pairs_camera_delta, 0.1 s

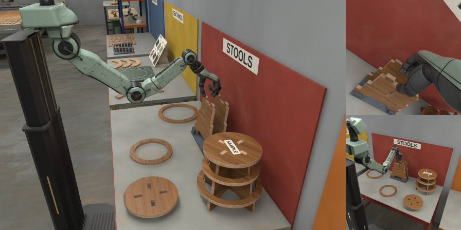R 207 -122 1642, 2 90 43, 98 -11 18, 34, tips 20 29 148, 31 83 150, 8 83 149, -13 48 80. Base. Camera 976, -2 -89 -46

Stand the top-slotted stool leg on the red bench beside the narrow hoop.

position x=-2 y=+9 z=+3 rotation rx=+0.5 ry=+0.0 rz=+0.0 grip=+1 thumb thumb_x=+0 thumb_y=+0 thumb_z=+0 index index_x=+0 index_y=+0 index_z=+0 middle middle_x=+0 middle_y=+0 middle_z=+0 ring ring_x=+0 ring_y=+0 ring_z=+0
